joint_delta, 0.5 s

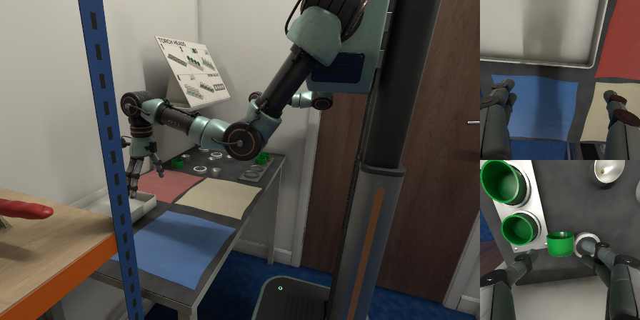R joints -5 43 96 43 -89 12, 395 -457 831, -1 0 -100, 99 -14 -1, 63, tips 0 -41 145, 12 40 147, -12 40 147. L joints 25 0 82 0 -106 90, 544 237 875, 0 0 -100, 0 -100 0, 126, tips 0 75 145, 12 -74 147, -12 -74 147. Torso joints 780. Base. Camera 58 830 1216, 29 -89 -34, -95 -32 3

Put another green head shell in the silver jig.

R502493491492505493501t500500500i500500500m500500500
